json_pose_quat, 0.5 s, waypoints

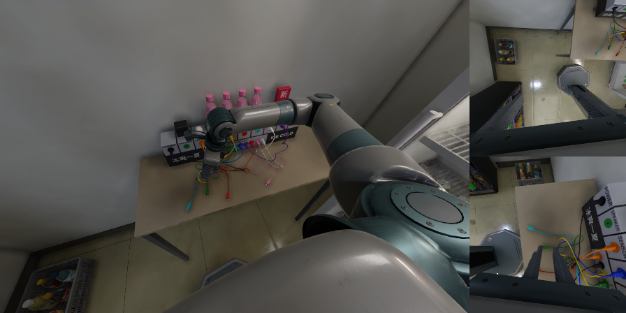R 499 -87 159, 14 29 -95, 90 -44 0, 27. L 405 477 505, -12 -4 -99, 3 -100 3, 128. Base. Head -27 50. Camera 123 -34 685, 58 -29 -76, -45 -89 0
{"right": {"position": [0.499, -0.087, 0.159], "rotation": [0.085, -0.836, -0.524, -0.138], "gripper": 0.027}, "left": {"position": [0.405, 0.477, 0.505], "rotation": [0.017, 0.998, 0.012, -0.059], "gripper": 0.128}, "base": [0.000, 0.000, 0.000], "head": [-0.465, 0.867]}

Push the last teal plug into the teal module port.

{"right": {"position": [0.470, -0.003, 0.121], "rotation": [0.146, -0.484, -0.859, -0.080]}, "left": {"position": [0.406, 0.477, 0.505]}}
